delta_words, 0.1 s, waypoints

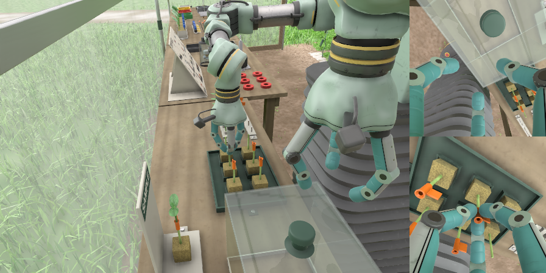R 37 427 604, 0 100 0, -9 0 100, 5, tips 0 -10 146, 9 5 147, -10 5 146. L 153 250 274, 0 100 0, -100 0 -9, 54, tips 0 35 147, 30 -18 147, -31 -17 147. Base. Camera 539, -4 54 84, 100 7 0

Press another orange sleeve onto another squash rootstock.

R up 5 cw 1 close 5t500503498i496497498m504498498 L right 0 tipaway 0 open 1t500500500i500500500m499499499 B500500500
